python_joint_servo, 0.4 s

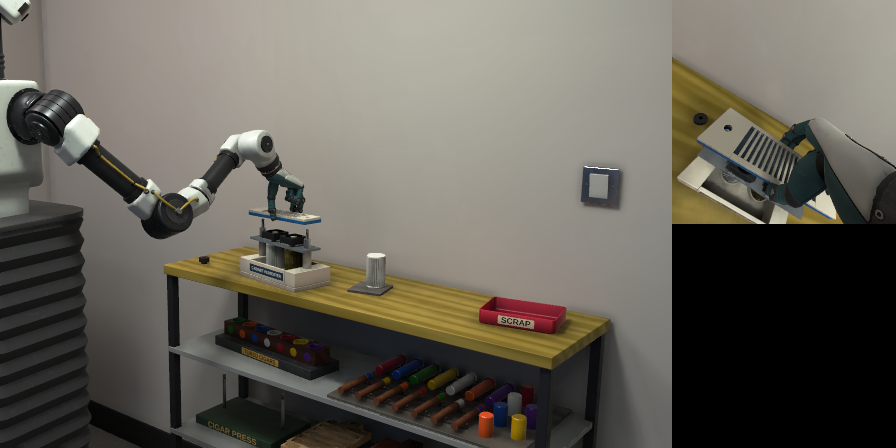R joints 34 26 90 16 -87 13, 569 -421 183, 1 0 -100, 96 -28 1, 55, tips 15 11 124, 23 81 126, 7 81 125, -10 42 56, -22 42 51. Torso joints 443. Base. Camera -1229 -1589 567, 86 48 -19, 49 -87 2
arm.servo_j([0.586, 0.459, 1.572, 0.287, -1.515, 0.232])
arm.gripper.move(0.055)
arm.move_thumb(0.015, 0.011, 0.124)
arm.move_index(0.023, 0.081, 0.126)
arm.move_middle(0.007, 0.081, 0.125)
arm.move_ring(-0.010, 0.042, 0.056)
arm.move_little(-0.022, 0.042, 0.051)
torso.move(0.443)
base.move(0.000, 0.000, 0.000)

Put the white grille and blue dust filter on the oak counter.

arm.servo_j([0.656, 0.285, 1.569, 0.224, -1.563, 0.075])
arm.gripper.move(0.041)
arm.move_thumb(0.016, 0.032, 0.121)
arm.move_index(0.023, 0.070, 0.124)
arm.move_middle(0.006, 0.071, 0.123)
arm.move_ring(-0.010, 0.042, 0.057)
arm.move_little(-0.022, 0.042, 0.050)
